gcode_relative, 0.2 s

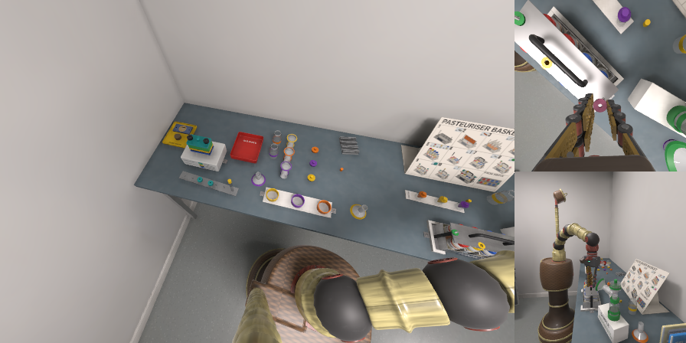R 428 -729 171, 0 1 -100, 77 -63 -1, 22. Base. Camera 39 198 894, 45 15 -88, 30 -95 -1

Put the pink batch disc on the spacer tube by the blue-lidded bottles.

G91 G1 X0.1 Y-7.8 Z-20.1 A-0.1 B0.0 C-0.3 S17.2
